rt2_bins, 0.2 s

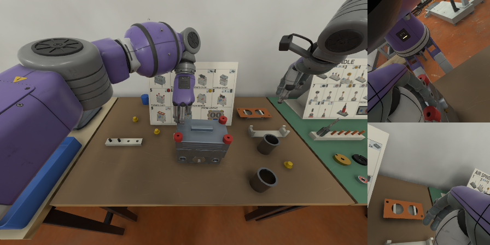R 532 -323 1043, 0 0 -100, 84 -54 0, 38, tips 15 20 124, 24 73 125, 6 73 125, -10 40 66. L 501 14 976, -1 2 -100, 100 0 -1, 19, tips 15 -29 124, 24 -62 125, 6 -64 125, -10 -43 56. Base. Head 0 45. Camera 183 1 1265, 71 0 -71, 0 -100 0

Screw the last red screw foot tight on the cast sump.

0 128 128 128 128 128 128 153 128 128 128 128 128 128 128 128 128 128 128 128 128 128 129 128 128 85 244 128 128 128 128 128 128 128 128 128 128 128 128 128 128 128 128 128
